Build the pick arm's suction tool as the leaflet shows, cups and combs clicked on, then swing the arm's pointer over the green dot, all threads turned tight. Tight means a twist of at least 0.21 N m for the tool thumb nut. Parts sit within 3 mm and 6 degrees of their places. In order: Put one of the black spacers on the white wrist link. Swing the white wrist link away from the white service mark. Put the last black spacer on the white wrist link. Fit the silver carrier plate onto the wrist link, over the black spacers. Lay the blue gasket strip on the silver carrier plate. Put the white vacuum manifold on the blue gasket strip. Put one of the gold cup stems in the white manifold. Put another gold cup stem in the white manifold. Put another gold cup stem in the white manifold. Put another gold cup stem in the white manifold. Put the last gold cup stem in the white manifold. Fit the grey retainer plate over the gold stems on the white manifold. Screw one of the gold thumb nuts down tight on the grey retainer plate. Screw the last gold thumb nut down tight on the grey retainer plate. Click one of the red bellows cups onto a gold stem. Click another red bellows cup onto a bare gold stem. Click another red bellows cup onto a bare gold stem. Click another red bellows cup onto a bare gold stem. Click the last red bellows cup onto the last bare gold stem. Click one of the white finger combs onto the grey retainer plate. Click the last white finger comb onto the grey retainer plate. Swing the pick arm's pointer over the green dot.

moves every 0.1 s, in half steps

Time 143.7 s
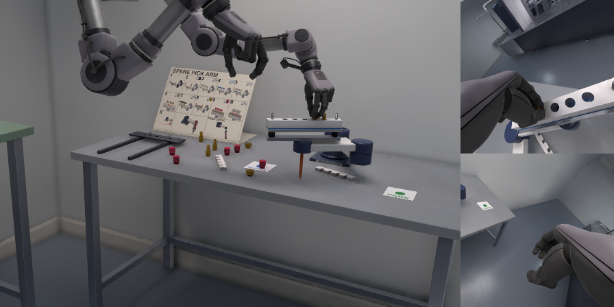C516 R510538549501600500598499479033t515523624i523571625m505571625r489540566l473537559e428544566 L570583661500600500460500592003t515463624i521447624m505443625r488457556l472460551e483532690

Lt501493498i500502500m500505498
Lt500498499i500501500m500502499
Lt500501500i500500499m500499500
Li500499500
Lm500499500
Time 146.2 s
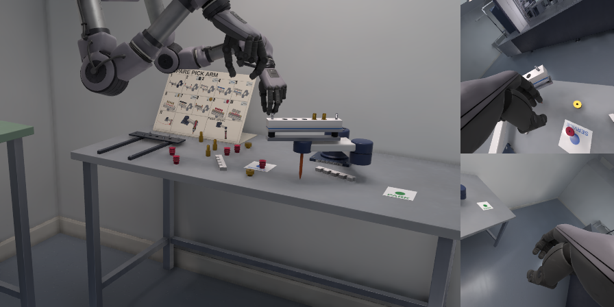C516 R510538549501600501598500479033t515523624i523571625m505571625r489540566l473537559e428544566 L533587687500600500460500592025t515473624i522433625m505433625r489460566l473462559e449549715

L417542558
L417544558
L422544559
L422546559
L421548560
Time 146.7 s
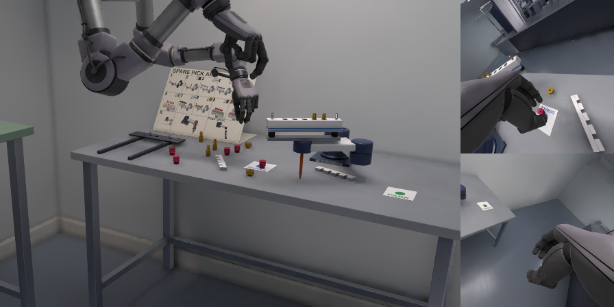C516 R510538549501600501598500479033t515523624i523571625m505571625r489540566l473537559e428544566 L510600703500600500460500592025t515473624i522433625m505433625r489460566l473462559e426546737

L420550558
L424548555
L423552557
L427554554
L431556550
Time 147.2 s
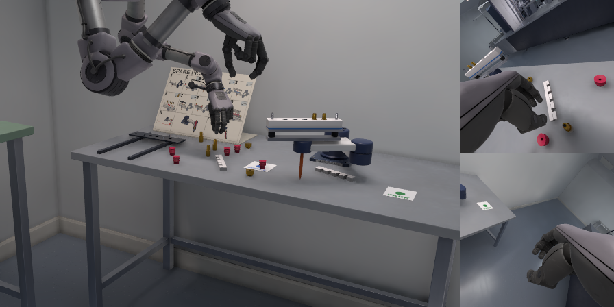C516 R510538549501600500598500479033t515523624i523571625m505571625r489540566l473537559e428544566 L490614718500600500460500592025t515473624i522433625m505433625r489460566l473462559e411534754

L449546535
L472530521
L492514507
L496506502
hold
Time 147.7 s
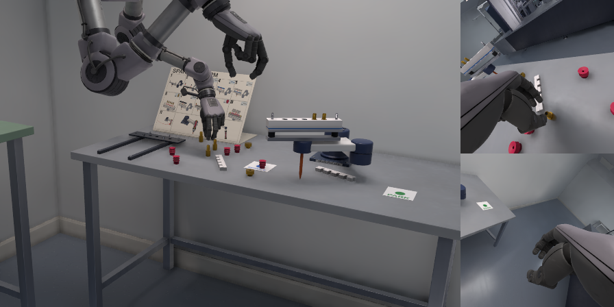C516 R510538549501600500598499479033t515523624i523571625m505571625r489540566l473537559e428544566 L484620722500600500460500592025t515473624i522433625m505433625r489460566l473462559e407532756

L500500500
hold
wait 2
L500512500
L498526499501500498500
L499534497
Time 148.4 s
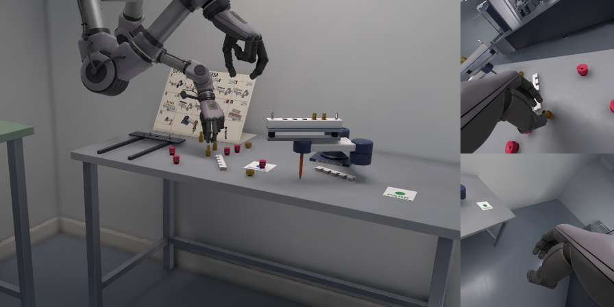C516 R510538549501600500598499479033t515523624i523571625m505571625r489540566l473537559e428544566 L484622722500600500460500592025t515473624i522433625m505433625r489460566l473462559e408533754

L499536497
L500530500
L500520500
L500512500
L500506500
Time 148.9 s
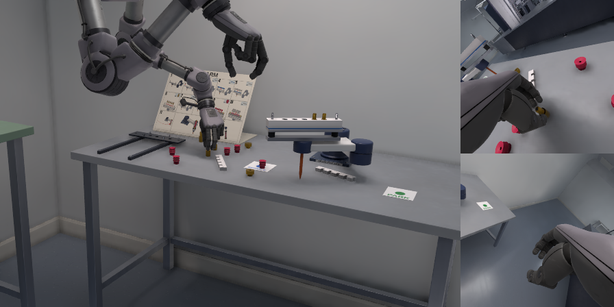C516 R510538549501600500598499479033t515523624i523571625m505571625r489540566l473537559e428544566 L484629722500600500460500592025t515473624i522433625m505433625r489460566l473462559e409537749

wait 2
Lt500499500i500502500m500501500
Lt500496500i499505500m500505500
Li499505500
Lt500496500i499506500m500505500
Lt500497500i499506500m500505500
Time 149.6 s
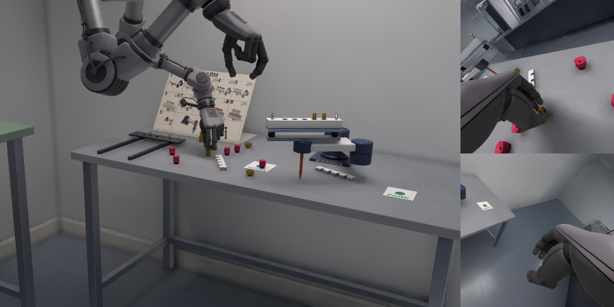C516 R510538549501600500598499479033t515523624i523571625m505571625r489540566l473537559e428544566 L484629722500600500460500592015t515469624i522438626m505438625r489460566l473462559e409537749

Lt500497500i499506500m500505500
Lt500497500i499506499m500505500
Lt500497500i499506499m500505500
Lt500497500i500505500m500505500
Lt500499500i500501500m500501500
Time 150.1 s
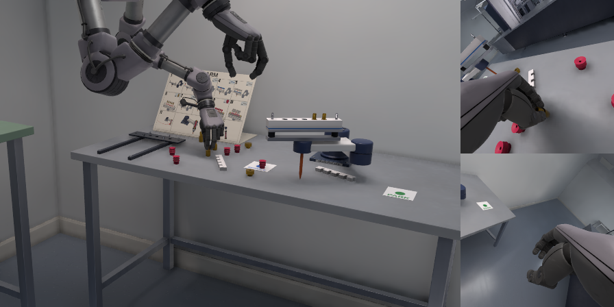C516 R510538549501600500598499479033t515523624i523571625m505571625r489540566l473537559e428544566 L484629722500600500460500592006t515466624i521446625m505444626r489460566l473462559e409537749

Lt500494498i500502498m500501498r500500499
Lt501489497i500503498m500503498r500500497l500500497
Lt501489496i500504498m500505497
Lt501490497i500505499m500506498r500500497
Li500506498m500507497r500500497l500500498
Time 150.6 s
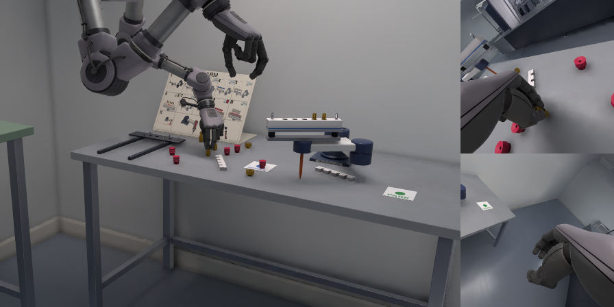C516 R510538549501600500598499479033t515523624i523571625m505571625r489540566l473537559e428544566 L484630722500600500460500592003t515464624i521446625m505444625r489460563l473462556e409537749

Ll500500498
Lr500500497l500500498
L500498500
L500488500t501490497i500504499r500499497l500499498
L500474500
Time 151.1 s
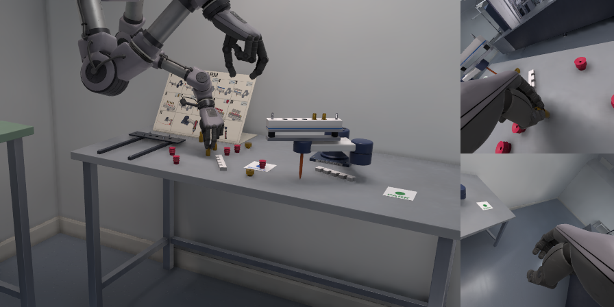C516 R510538549501600500598499479033t515523624i523571625m505571625r489540566l473537559e428544566 L484629722500600500460500592003t515464624i521447625m505445625r489460559l473462554e409537749

L503462499
L507452495r500499499l500499498
L523440481500502500500
L540434468500504500500
L558432453r500499499l500499500
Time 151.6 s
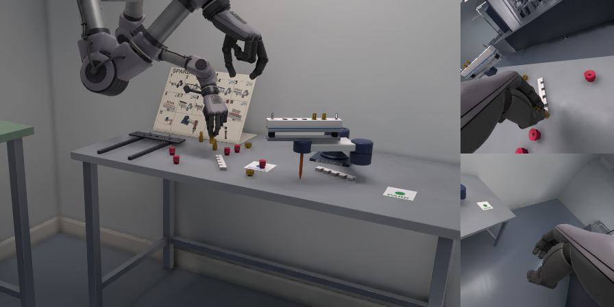C516 R510538549501600500598500479033t515523624i523571625m505571625r489540566l473537559e428544566 L489614718501600501462500592003t515464624i521447625m505445625r488458557l472461551e409534754

L565436448500504500500
L567442444499504502500
L570446444499504502500
L570450444500504500500
L571450442500506500500
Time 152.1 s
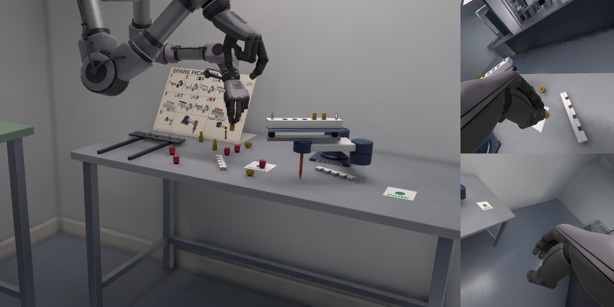C516 R510538549501600500598499479033t515523624i523571625m505571625r489540566l473537559e428545566 L507599703500600500465500594003t515464624i521447625m505445625r488457556l472460551e422544741

L574452441500506500500
L574454441500504500500
L572456440500504500500
L575456439500504500500
L575456439500506500500
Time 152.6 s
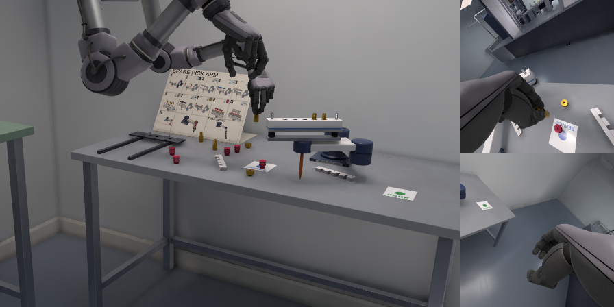C516 R510538549501600500598499479033t515523624i523571625m505571625r489540566l473537559e428545566 L527586687500600500469500595003t515464624i521447625m505445625r488457556l472460551e444550719

L576458438
L575460439500504500500
L576462438500506500500
L576464438501506498500
L577466436501504498500
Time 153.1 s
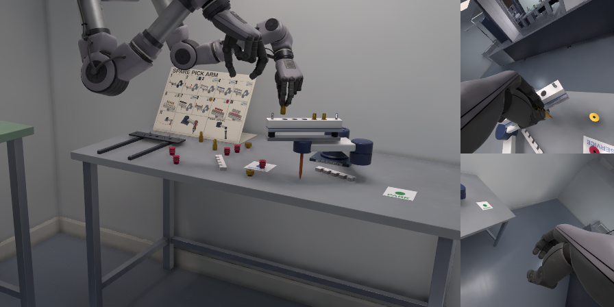C516 R510538549501600500598499479033t515523624i523571625m505571625r489540566l473537559e428545566 L546577672499600500474500597003t516464624i521447625m505445625r488457556l472460551e467544699

L572474440501504498500
L564484449
L539496469498502499500
L514502487
L503504499
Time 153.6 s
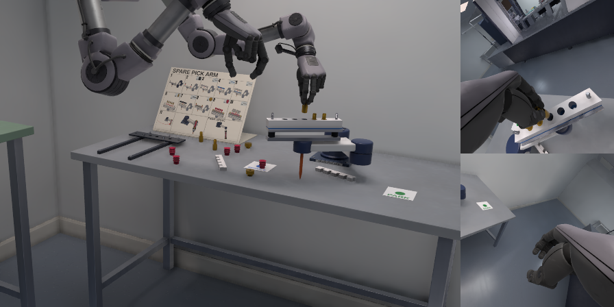C516 R510538549501600500598499479033t515523624i523571625m505571625r489540566l473537559e428545566 L562572660499600500477500597003t516464624i521447625m505445625r488457556l472460551e480534690

hold
L500502500
hold
hold
hold
hold
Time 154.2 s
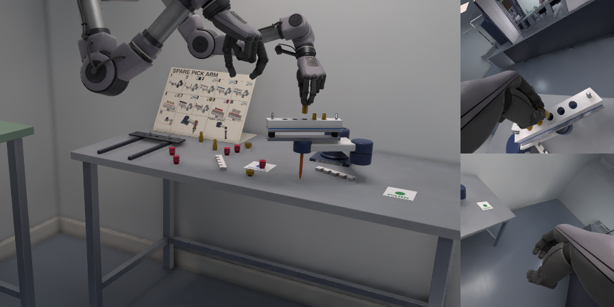C516 R510538549501600500598499479033t515523624i523571625m505571625r489540566l473537559e428544566 L562573660500600500477500597003t516464624i521447625m505445625r488457556l472460551e480534690

L500512500
L500522500
L498522499
L500514500t500491497
L501510498
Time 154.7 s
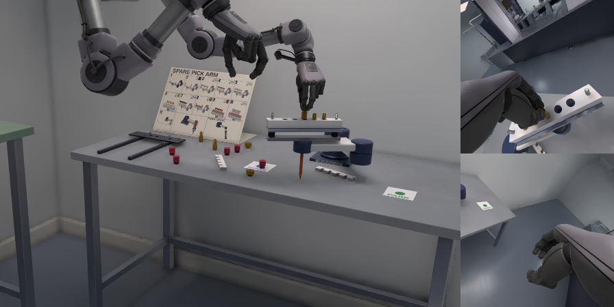C516 R510538549501600500598499479033t515523624i523571625m505571625r489540566l473537559e428544566 L562577659500600500477500597003t515464624i521447625m505445625r488457556l472460551e480535690

L501510498
L500506500
hold
hold
hold
L500508500
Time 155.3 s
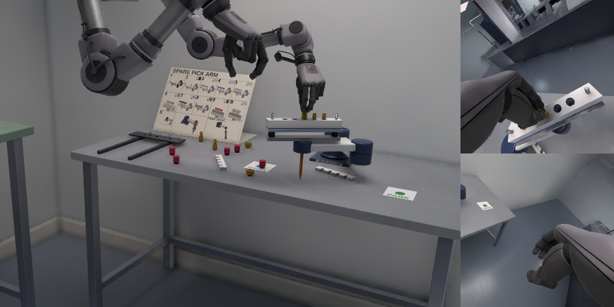C516 R510538549501600500598499479033t515523624i523571625m505571625r489540566l473537559e428544566 L562578659500600500477500597003t515464624i521447625m505445625r488457556l472460551e480535690

L500516500
L500518500
L500518500
L500514500
L500508500
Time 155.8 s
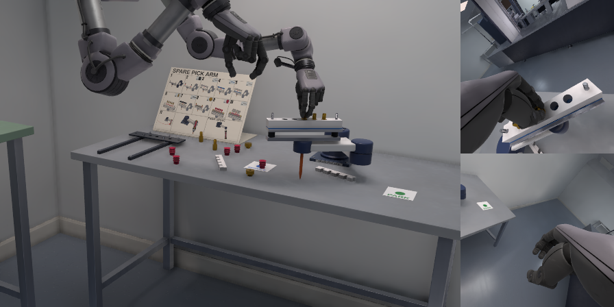C516 R510538549501600500598499479033t515523624i523571625m505571625r489540566l473537559e428544566 L562583659500600500477500597003t515464624i521447625m505445625r488457556l472460551e480535690

L500504500
hold
hold
hold
Lt500495499i500502499m500503499
Lt500499500i500501500m500501500
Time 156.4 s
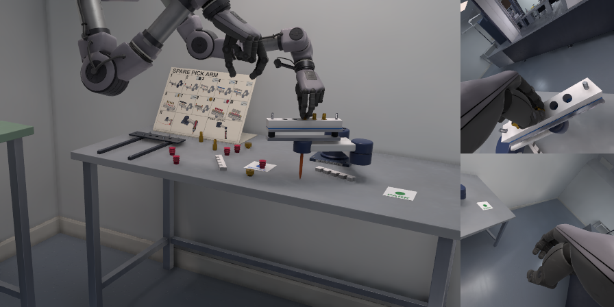C516 R510538549501600500598499479033t515523624i523571625m505571625r489540566l473537559e428544566 L562583659500600500477500597004t515465624i521447625m505444626r488457556l472460551e479535690

Lt500501500i500499500m500499500
Li500499500
Lt500501500i500498500m500499500
Lm500499500
Lt500505500i501494500m500494500
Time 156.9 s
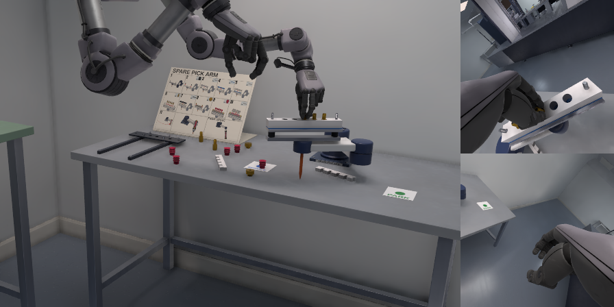C516 R510538549501600500598499479033t515523624i523571625m505571625r489540566l473537559e428544566 L562583659500600500477500597008t515467624i521445625m505442626r488457556l472460551e479535690

Lt500508500i501490500m500492500r500502505l500502504
Lt500506500r500501505l501502505
Lt500502500r500500506l501502506
Lt500499500r500501505l500501504
Lt500498500r500501505l500500503
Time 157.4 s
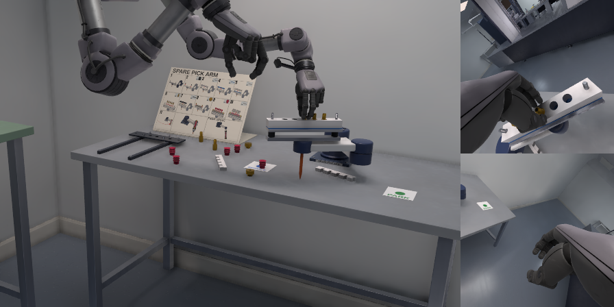C516 R510538549501600500598499479033t515523624i523571625m505571625r489540566l473537559e428544566 L562583659500600500477500597022t515472624i522435625m505435626r489459564l473462558e479535690

L502494501r500501503
L502482501l500500501
L499474502
L496476502
L493482508t500502500i500498500m500498499
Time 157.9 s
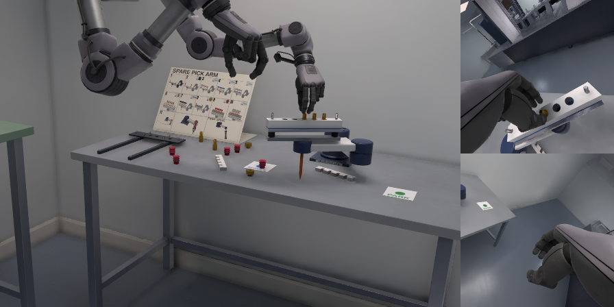C516 R510538549501600500598499479033t515523624i523571625m505571625r489540566l473537559e428544566 L561578660500600499477501597021t515471624i522435625m505435626r489460566l473462559e479535691

L485484517
L470490536
L451500557
L439510573
L434520577
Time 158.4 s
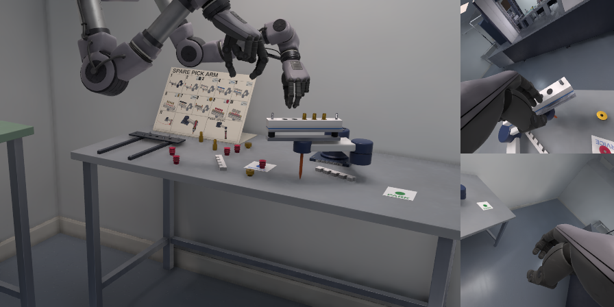C516 R510538549501600501598500479033t515523624i523571625m505571625r489540566l473537559e428544566 L550578673500600500477500597025t515473624i522433625m505433625r489460566l473462559e470542700

L434526577
L434530577
L438532575
L438536575
L438536575
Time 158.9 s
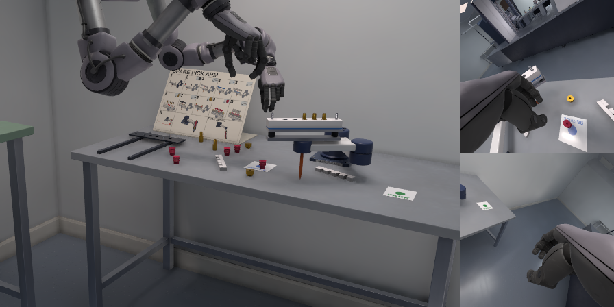C516 R510538549501600501598500479033t515523624i523571625m505571625r489540566l473537559e428544566 L532586694500600500477500597025t515473624i522433625m505433625r489460566l473462559e452547724

L437538577502500501500
L438538575
L439540573
L439542573
L440542571
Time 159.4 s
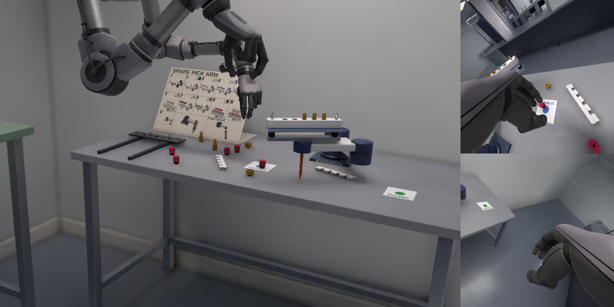C516 R510538549501600501598500479033t515523624i523571625m505571625r489540566l473537559e428544566 L515597714500600501477499597025t515473624i522433625m505433625r489460566l473462559e435540749

L440542571
L440542571
L440544571
L441548570
L442550568
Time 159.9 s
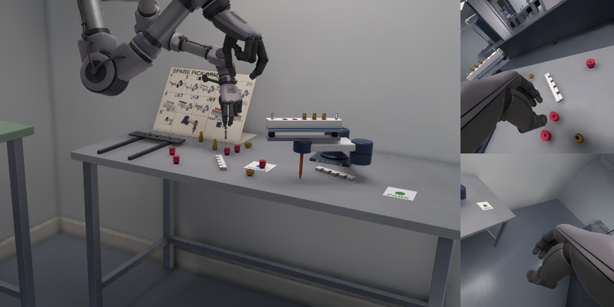C516 R510538549501600500598500479033t515523624i523571625m505571625r489540566l473537559e428544566 L498610733500600500477500597025t515473624i522433625m505433625r489460566l473462559e424527765

L442554568
L453546556
L474534533
L489520515
L496508502
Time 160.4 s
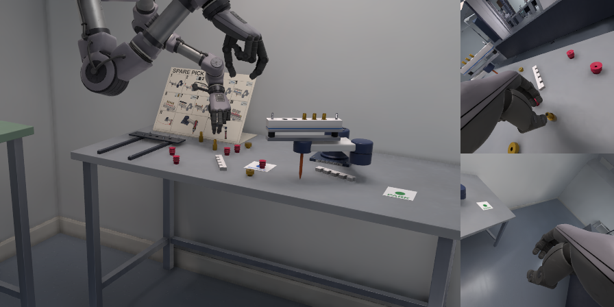C516 R510538549501600500598499479033t515523624i523571625m505571625r489540566l473537559e428544566 L490619743500600500477500597025t515473624i522433625m505433625r489460566l473462559e421523768

L499502502
hold
hold
hold
L498514499
L497526501
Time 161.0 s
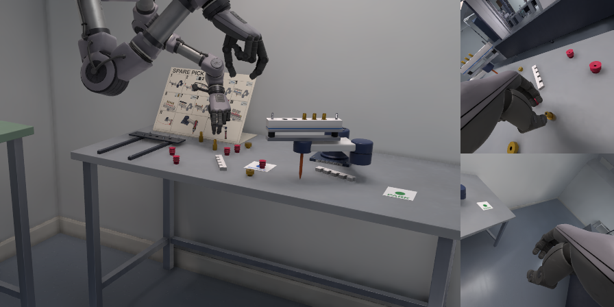C516 R510538549501600500598499479033t515523624i523571625m505571625r489540566l473537559e428544566 L489620743500600500477500597025t515473624i522433625m505433625r489460566l473462559e421525767

L497536501
L499538502
L500530500
L501522498
L500512500
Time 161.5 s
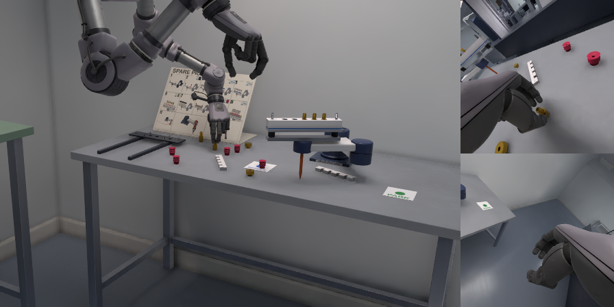C516 R510538549501600500598499479033t515523624i523571625m505571625r489540566l473537559e428544566 L489629743500600500477500597025t515473624i522433625m505433625r489460566l473462559e423531761

hold
L499502502
Lt500498500i500502500m500501500
Lt500495500i499505500m500504500
Lt500495500i499505500
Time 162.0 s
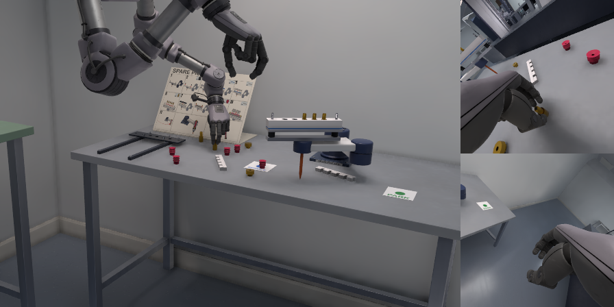C516 R510538549501600500598499479033t515523624i523571625m505571625r489540566l473537559e428544566 L489629744500600500477500597023t515472624i522434625m505433625r489460566l473462559e423532760

Lt500495500i499506500m500504500
Lt500496500i499506500m500504500
Lt500496500i499506500m500504500
Lt500496500i499506500m500504500
Lt500496500i499506499m500504500
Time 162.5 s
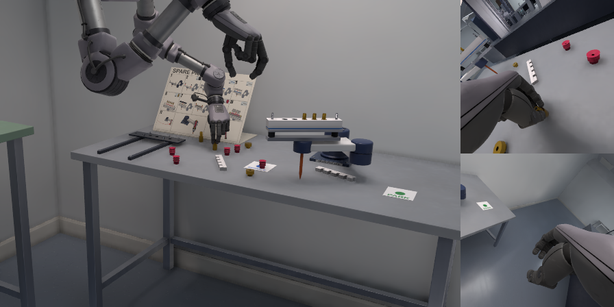C516 R510538549501600500598499479033t515523624i523571625m505571625r489540566l473537559e428544566 L489629744500600500477500597007t515465624i521444626m505441625r489460566l473462559e423531760

Lt500496500i500505499m500504500
Lt500498499i500502499m500500499
Lt501493497i500502499m500502498r500500499l500500499
Lt501489496i500504499m500504498r500500497l500500497
Lt501490497
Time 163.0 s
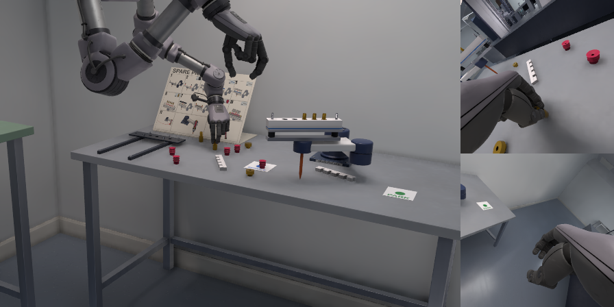C516 R510538549501600500598499479033t515523624i523571625m505571625r489540566l473537559e428544566 L489629744500600500477500597002t515462624i521447625m505441625r489460564l473462558e423531760

Li500505498m500505498r500500497l500500498
Lm500506497r500500497l500500498
Lm500507497l500500498
Lt501491497r500500497l500500498
L500498500l500499498
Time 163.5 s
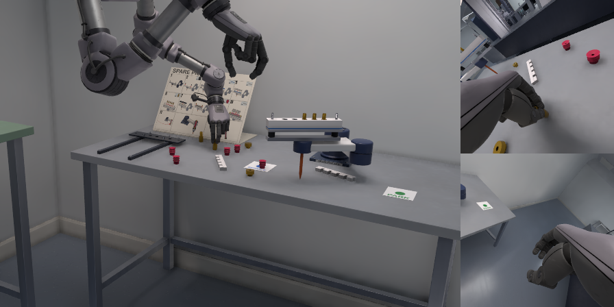C516 R510538549501600500598499479033t515523624i523571625m505571625r489540566l473537559e428544566 L489629744500600500477500597001t515462624i521449625m505442625r489460560l473462555e423532760

L501486498r500499497l500499498
L500474500l500499498
L503468499
L507462492498500499500i500503499r500499499l500499498
L523454469498502499500
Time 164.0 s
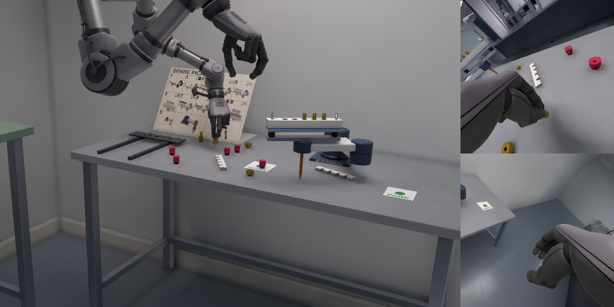C516 R510538549501600500598499479033t515523624i523571625m505571625r489540566l473537559e428544566 L490623743500600500477500597001t515461624i521449625m505442625r488458557l472461552e422527765

L540446447
L552442431500504500500
L556442424500506500500
L557444422
L560446421500504500500
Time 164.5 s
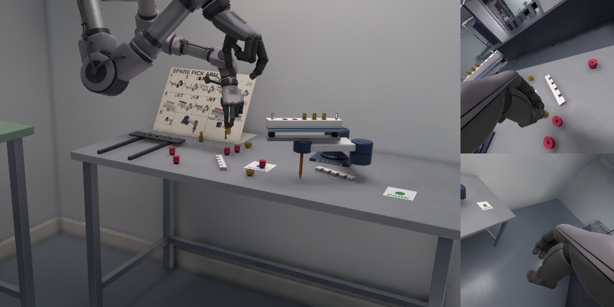C516 R510538549501600500598499479033t515523624i523571625m505571625r489540566l473537559e428545566 L501609727500600500480500598001t515461624i521449625m505442625r488458556l472460551e426532760

L559450423500504500500
L560450421500504500500
L561450420500506500500
L560452421500506500500
L558452420500504500500
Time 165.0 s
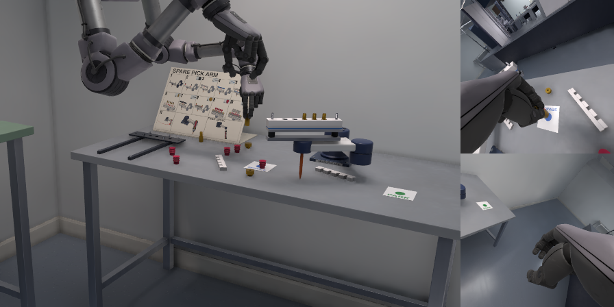C516 R510538549501600500598499479033t515523624i523571625m505571625r489540566l473537559e428545566 L519594704500600500485500599001t515461624i521449625m505442625r488458556l472460551e439544739

L558452420500504500500
L558454420500504500500
L561454420498506499500
L561456420500506500500
L561456420500504500500
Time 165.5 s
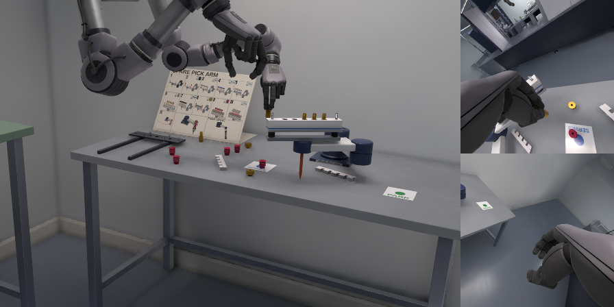C516 R510538549501600500598499479033t515523624i523571625m505571625r489540566l473537559e428545566 L536581682500600500490500599001t515461624i521449625m505442625r488458556l472460551e458547713

L559458419500504500500
L560462421500504500500
L559468423500504500500
L552476431501504498500
L530490457t500491497i500503499m500507497r500499499l500499500
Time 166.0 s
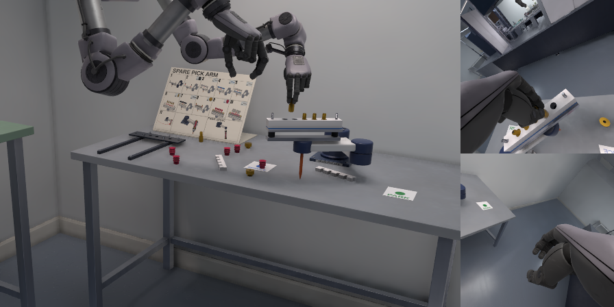C516 R510538549501600500598499479033t515523624i523571625m505571625r489540566l473537559e428545566 L551572663500600499493501600001t515461624i521449625m505442625r488458556l472460551e476538691

L510500483498502499500
L502504497
hold
hold
hold
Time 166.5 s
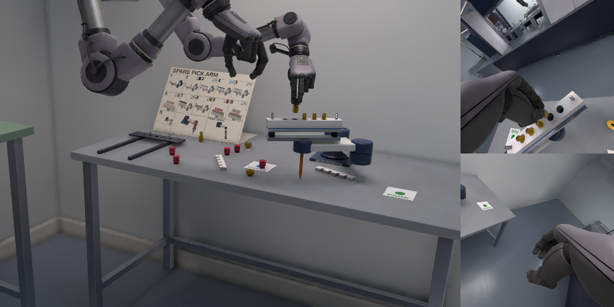C516 R510538549501600500598499479033t515523624i523571625m505571625r489540566l473537559e428544566 L554572659500600499494501600001t515461624i521449625m505442625r488457555l472459551e477537690

hold
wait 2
L499514502
L498526503
L497524501
L498516499
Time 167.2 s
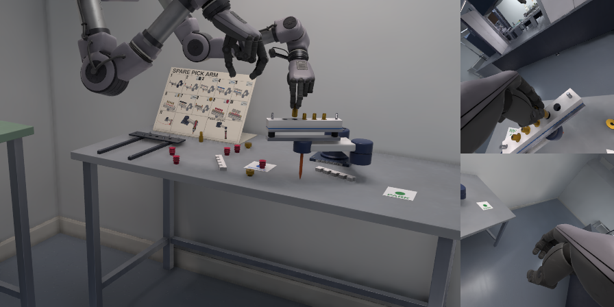C516 R510538549501600500598500479033t515523624i523571625m505571625r489540566l473537559e428544566 L553576659500600499494501600001t515461624i521449625m505442625r488457555l472459551e476537690

L500512500
L500510500
L500506500
L500502500i500502499m500508496
hold
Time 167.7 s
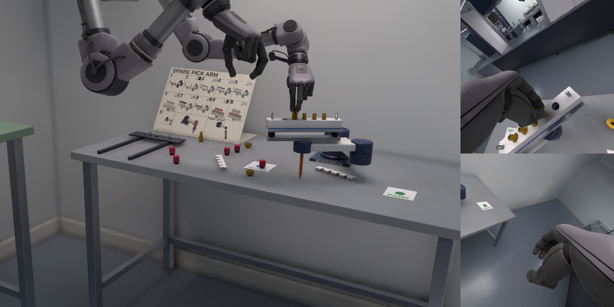C516 R510538549501600500598499479033t515523624i523571625m505571625r489540566l473537559e428544566 L553578659500600499494501600001t515461624i521449625m505442625r488457555l472459551e476537690

hold
L500508500t499494498i500501500m500506497
L499516502
L499520502r500500501
L502518501t500494498
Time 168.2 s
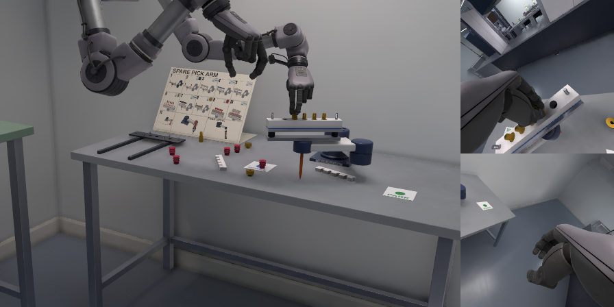C516 R510538549501600500598499479033t515523624i523571625m505571625r489540566l473537559e428544566 L553581659500600499494501600002t514462624i521448625m505442625r488457556l472459551e476538691

L502514501
L500508500
hold
L500502500
hold
